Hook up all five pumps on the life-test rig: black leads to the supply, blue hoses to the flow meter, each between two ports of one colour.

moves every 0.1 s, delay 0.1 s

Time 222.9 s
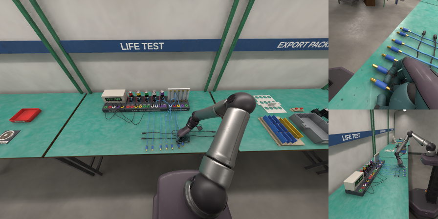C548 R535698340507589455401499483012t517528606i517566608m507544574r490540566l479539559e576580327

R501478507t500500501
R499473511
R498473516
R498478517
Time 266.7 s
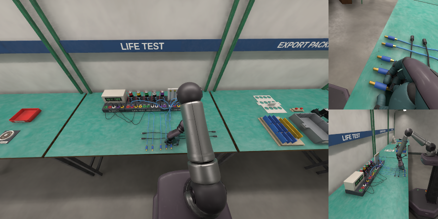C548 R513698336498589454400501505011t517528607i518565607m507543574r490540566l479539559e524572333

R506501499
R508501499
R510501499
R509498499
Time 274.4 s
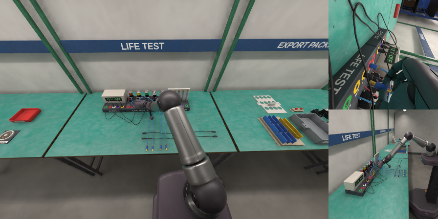C548 R445673426480546587402496480000t518537605i519558606m507546562r490544556l478542550e505583333

Rt502514492i503486492
Rt501509495i502490495m500500499r500500499
Rt500506497i501493497
hold
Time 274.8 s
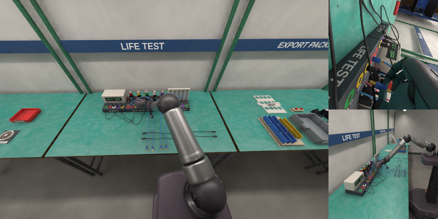C548 R444675431479543588402495480000t519537605i519558607m507546562r490544556l478542550e505588336

Ri501493496
hold
hold
R502498499
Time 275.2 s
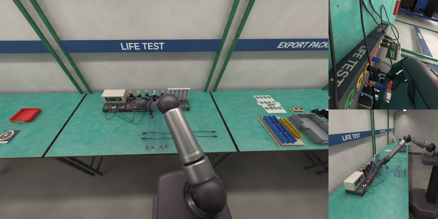C548 R444675431479543588402495480001t518536605i518558607m507546562r490543555l478542550e505588336

hold
hold
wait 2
R501496499
R501493499
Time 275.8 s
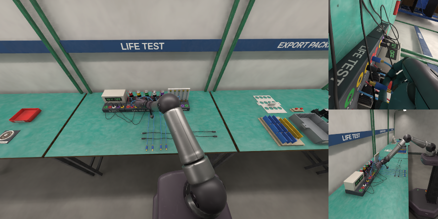C548 R444674431479543588402495480001t518536605i518558607m507546562r490543555l478542550e505588336

R501488498
R502486498
R502485499t501509496i502491496m500500501r500500501
R502488500
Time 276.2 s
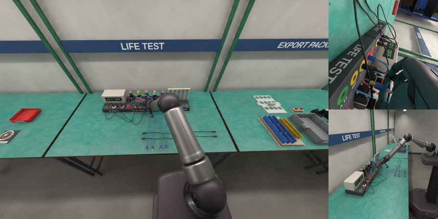C548 R444671431479542588402495480001t518536605i518558607m507546562r490543555l478542550e505585335

R501496501
R501504501
R501510500
R501513499
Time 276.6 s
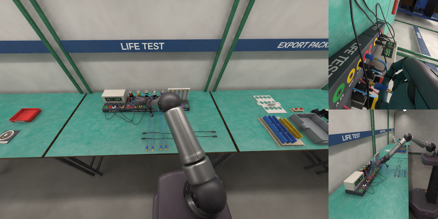C548 R445670432479543588402495480001t518536605i519558607m507546562r490543556l478542550e505584335

R501512498
R501509498
R501505499
hold
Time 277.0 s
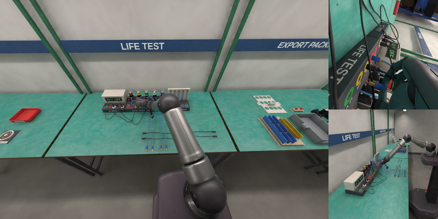C548 R445674432479543588402495480001t518536605i519558607m507546562r490543556l478542550e505587336

hold
R501499499
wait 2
R501499497
R502500495
R503502493
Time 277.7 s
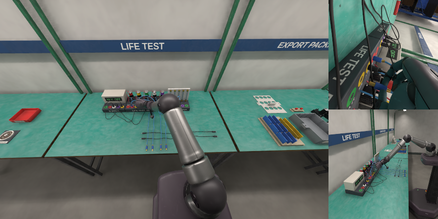C548 R445675431479543588402495480001t518536605i519558607m507546562r490543556l478542550e505588336

R504505493
R502507496
R500507501
R499504504
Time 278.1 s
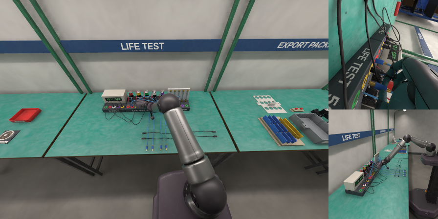C548 R445677430479543588402495480001t518536605i519558607m507546562r490543556l478542550e505588336

R498501505
hold
hold
hold
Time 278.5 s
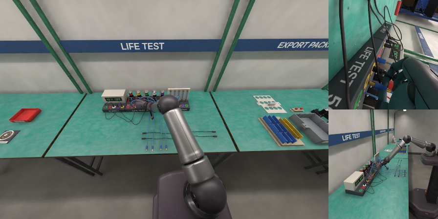C548 R445678432479543588402495480001t518536605i519558607m507546562r490543556l478542550e504590336

R501500496504499501500
R501500495507500501500
R501501495509500502500
R501500497508500502500
R501502498506500501500
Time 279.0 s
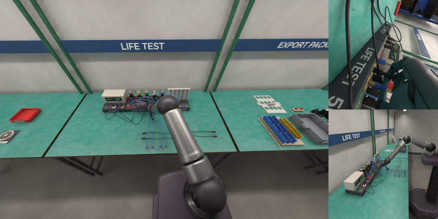C548 R444678431479537591402495479001t518536605i519558607m507546562r490543556l478542550e504591337

R501502499
R501503499
R501503499
R502503499
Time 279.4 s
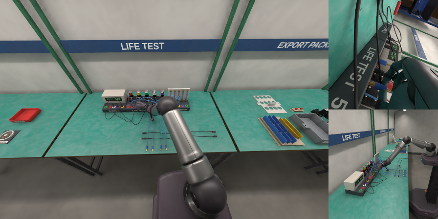C548 R444679430478532592402495479001t518536605i519558607m507546562r490543556l478542550e503593337

R502503499
Rt501512495i501489494
Rt502514493i502487492
Rt502516491i503485491
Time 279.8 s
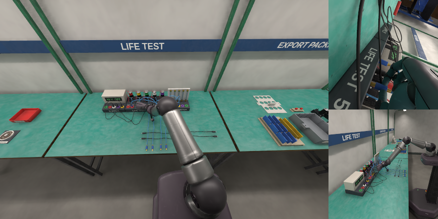C548 R444680431478532592402495479001t518536605i519558607m507546562r490543556l478542550e503594337

R501501499t503517490i504484490
Rt503519488i504482488
R501502499t504523485i505479485
R502505499t504525482i505477482
R503508498i506476482
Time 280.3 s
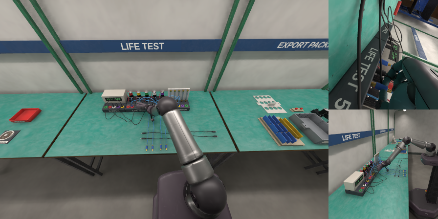C548 R444680431478532592402495479000t517537605i518558607m507546562r490543556l478542550e503594337

R504511498t505526482
R506513499
R506515500
R507514501t505525481i506474481
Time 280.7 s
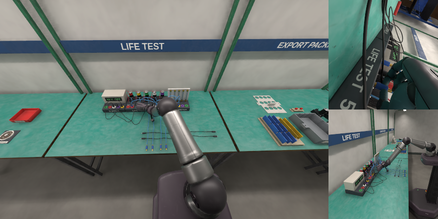C548 R445681431478531593402495479000t516538605i518558608m507546562r490543556l478542550e503595338

R509515500
R511515497
R509515494
R506515493
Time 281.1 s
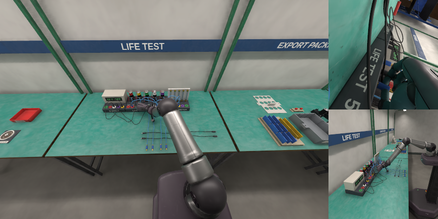C548 R446682431477531592403494478000t514539605i518560608m507546562r490543556l478542550e504597339

R502515496
R500514500
R503514503
R507514505
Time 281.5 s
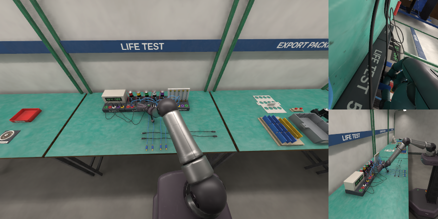C548 R445683431478531593403494479000t513540604i518560608m507546562r490543556l478542550e503597339

R511514503
R512512498
R506507496
R500502494t509523483
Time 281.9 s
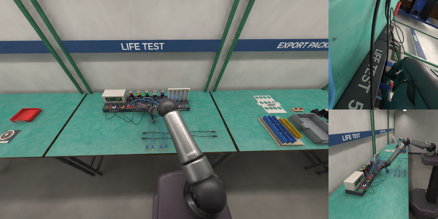C548 R446683431477531592403494478000t513540604i518561608m507546562r490543556l478542550e504597339

R498501495t507516490i505479487m500499503r500499502l500499501
R499501496t505502499i501493495m500499506r500499503l501499503
R500501497t504490502i499504499m500498509r500498508l501498507
Rt504488503i499506499m500500506r500498507l501498505
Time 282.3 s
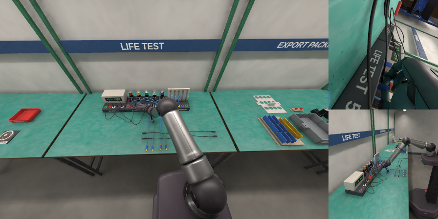C548 R445683430478532592402495479000t514538605i518560608m507544567r490542558l478541552e503596338

R501500498500500500500t503488503i499507500m500501504l500499503
R501498499t501495500i499504501m500500502r500499503l500500502
Rt500500499m500499503l500500502
hold
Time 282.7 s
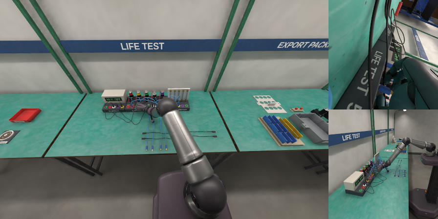C548 R445683429478532592402495479013t518527607i517566608m507544573r490540566l478539558e503595338

R500498499l500500502
R499497499
R498492499
R498487499
R498487499i500499500l501500500
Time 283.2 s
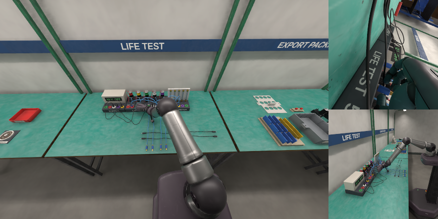C548 R444682429478532592402495479012t518528607i517566608m507543574r490540566l478539560e503595337

R499490500
R500494500
hold
R501498499
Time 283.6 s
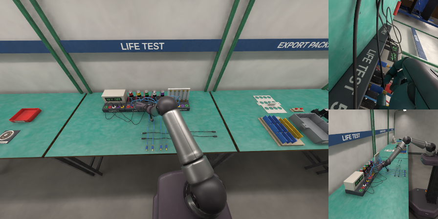C548 R444679430478532592402495479011t518528607i517565608m507543574r490540566l479539560e503592337

hold
hold
R501498500
R501496500t500505500i501495500
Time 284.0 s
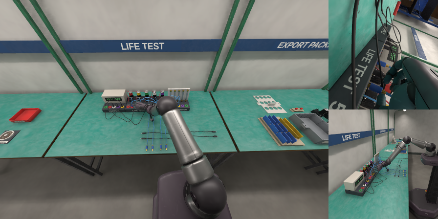C548 R444679430478532592402495479011t518528607i517565608m507543574r490540566l479539560e503592337

hold
R501497500i501495500
Ri500495500
Rt500497500i500495500
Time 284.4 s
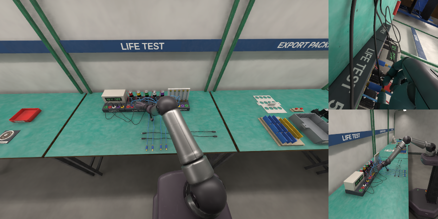C548 R444678430478532592402495479005t518532607i518561608m507543574r490540566l479539560e503592336

Ri500495500
Ri501495500
Ri501495500
Ri501495499
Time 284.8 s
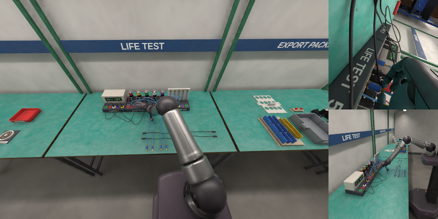C548 R444678430478532592402495479004t517530607i519555608m507543574r490540566l479539560e503592337

Ri501494498
Ri501494498
Rt501508497i501493496m500500499r500500499l500500499
Rt501515493i502489491m500500497r500500497l500500497
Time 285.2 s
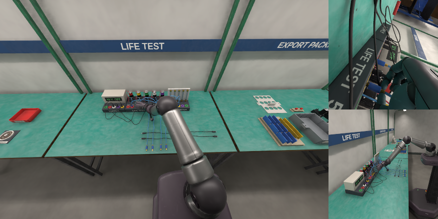C548 R444678430478532592402495479003t517530607i520550608m507543574r490540566l479539560e503592337

Rt502519490i503486488
Rt501516492i503486490m500500497r500500497
Rt502517491i504484488m500500497r500500497l501501498
R501501498t502518489i504482486m500500497l501501498
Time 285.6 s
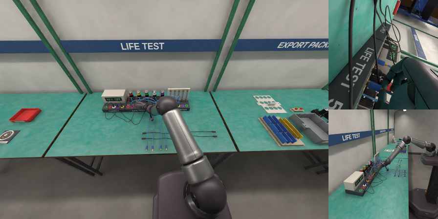C548 R444678430478532592402495479000t518534606i519550608m507543571r490540563l479539557e503592337

R501501499t503520487i505480484m500500497r500500497l501501498
Rm500500497r500500497l500500498
R502503499m500500497l500500498
R502506499m500500497r500501497l500500498
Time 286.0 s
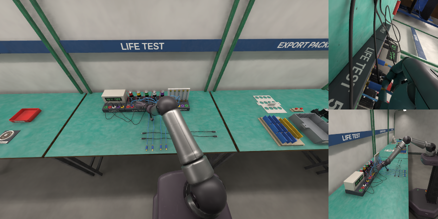C548 R444678430478532592402495479000t518535606i519550608m507544567r490540559l479540554e503592337

R503509500
R504511500t503520488m500501498l500501498
R505514500
R506517500m500501498r500501499
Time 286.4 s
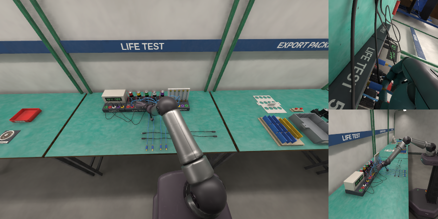C548 R443678431478531592403494479000t517536605i519551608m507544564r490541557l478541552e503593338

R507518501
R508519502
R510520501r499502499
R511520498
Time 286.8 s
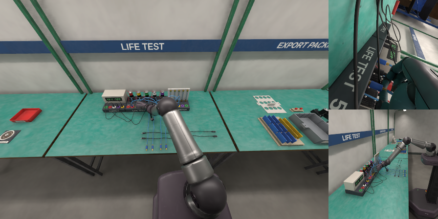C548 R444679433477531592403494478000t517536605i519551608m507545563r490542556l478541551e503595339

R508517495
R506517493
R503518495
R501518498
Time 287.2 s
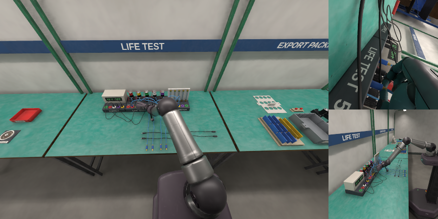C548 R444680432478531593403493479000t516538605i519552609m507545563r490543556l478542551e503595339

R504518500
R507518501
R508518499
R507518497
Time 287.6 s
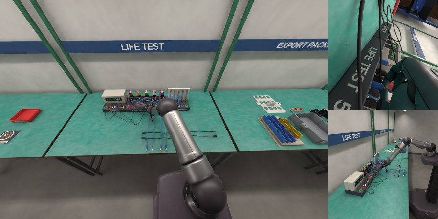C548 R443680433477531592403493478000t516538604i519552608m507545563r490543556l478542551e503596339

R507518496
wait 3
R503508497
R501500498t504517490
R500498498t503512494i503486489m500500503r500499502l500500501
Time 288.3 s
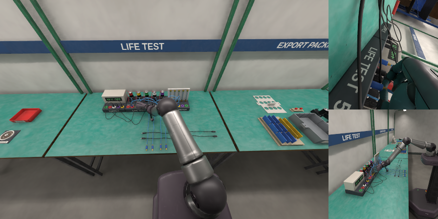C548 R443680432478531592403493479000t516538605i519552608m507545563r490543556l478542551e503595339

R501498498t502501500i501500496m499499506r500498506l501499503
R501498498t501494501i499511499m499498507r500499506l501498507
Rt500492502i498512500m499499509r500498508
Rt500492502i498511500m500500503r500499505
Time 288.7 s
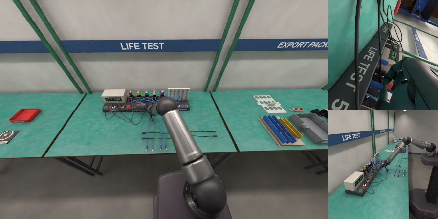C548 R444679431478532592402495479000t518536605i519555607m506544568r490541560l479540554e503594337

Rt500496501i499505500m500500502l500500502
Rt500499500m500501502r500500501l500500502
Rt500501500i500501501m500500502r500500501
Ri500500501m500500502
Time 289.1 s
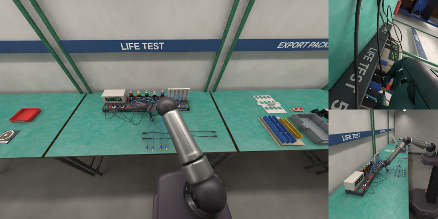C548 R444679431478532592402495479010t517529607i518565607m506543572r490540565l479539559e503594337

R501497495t500501500m500500501
R501494487
R501489475i500499500
R502483465
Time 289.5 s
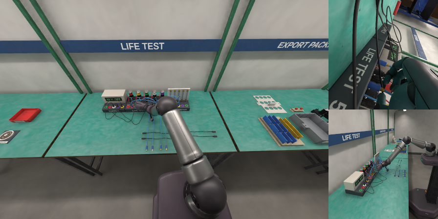C548 R444678430478532592402495479009t517530607i518565608m506543574r490540566l479539560e503592336

R502477459t500498500i500501500
R502474456e502461481
R502472457
R502470459
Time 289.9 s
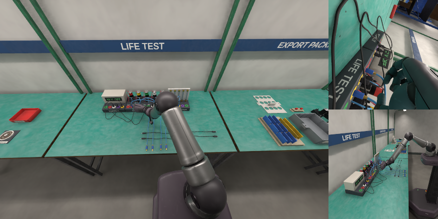C548 R444672417478532592402495479011t517529607i518565608m506543574r490540566l479539560e502580331

R502474468
R501484481
hold
hold
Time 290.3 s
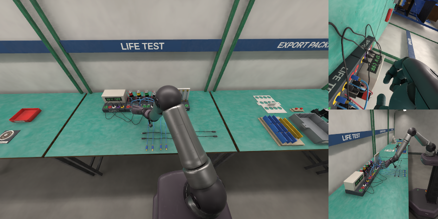C548 R444663405478532592402495479011t517528607i518566608m506543574r490540566l479539560e503569325

hold
hold
R502500498499499501500
R503501496497498502500e500501501
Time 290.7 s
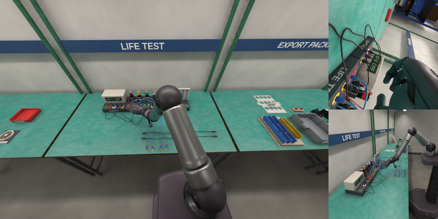C548 R444663405478532592402495479011t517528607i518566608m506543574r490540566l479539560e503569324

R505503494495497502500e500501501
R507505491493495503500e500501500
R509508488490493504500e501501501
R512511484486492504500e501502502
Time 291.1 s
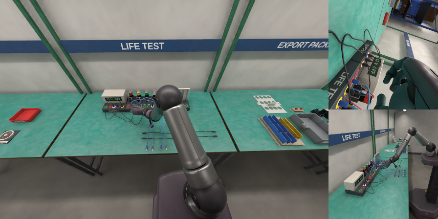C548 R445664403473537589404490475011t517528607i518566608m506543574r490540566l479539560e503568324

R515515480482491504500e501501502
R518518474478490503500e501502502
R523521469474490501500e501502502
R529523465470490499500e502501502
